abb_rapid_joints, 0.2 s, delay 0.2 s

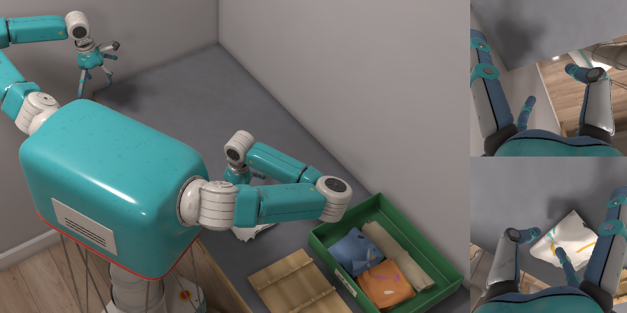R joints 56 53 -67 133 -111 91 24, 305 -184 56, 0 2 -100, -43 -90 -1, 37, tips 0 -25 123, 96 0 108, 0 25 123, -96 0 108. L joints 62 96 -59 120 -78 74 -48, 387 389 182, 8 -13 -99, 4 -99 13, 69, tips 0 41 123, 97 0 108, 0 -42 123, -96 0 109. Torso joints 400. Base. Camera -641 -709 1484, 57 32 -76, 51 -86 2
T_ROB_R: MoveAbsJ [56.0,53.0,-66.7,133.5,-111.1,91.3,24.0], vmax, fine, tool0;
T_ROB_R: g_MoveTo 36.7;
T_ROB_R: Set_thumb [0.0,-25.4,123.4];
T_ROB_R: Set_index [96.3,0.0,108.3];
T_ROB_R: Set_middle [0.0,24.7,123.2];
T_ROB_R: Set_ring [-96.3,0.0,108.3];
T_ROB_L: MoveAbsJ [61.5,96.1,-59.0,120.0,-78.5,74.4,-48.3], vmax, fine, tool0;
T_ROB_L: g_MoveTo 69.5;
T_ROB_L: Set_thumb [0.0,41.3,123.2];
T_ROB_L: Set_index [96.5,0.0,108.2];
T_ROB_L: Set_middle [0.0,-41.5,123.1];
T_ROB_L: Set_ring [-96.2,0.0,108.6];
Set_torso [400.5];
Set_base [0.0,0.0,0.0];

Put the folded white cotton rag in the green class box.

T_ROB_R: MoveAbsJ [54.5,53.9,-68.1,133.1,-112.6,91.0,22.9], vmax, fine, tool0;
T_ROB_R: g_MoveTo 41.4;
T_ROB_R: Set_thumb [0.0,-27.4,123.4];
T_ROB_R: Set_index [95.7,0.0,108.7];
T_ROB_R: Set_middle [0.0,27.1,123.7];
T_ROB_R: Set_ring [-95.8,0.0,108.7];
T_ROB_L: g_MoveTo 69.9;
T_ROB_L: Set_thumb [0.0,41.6,123.3];
T_ROB_L: Set_index [96.6,0.0,108.1];
T_ROB_L: Set_middle [0.0,-42.1,123.1];
T_ROB_L: Set_ring [-96.8,0.0,108.3];
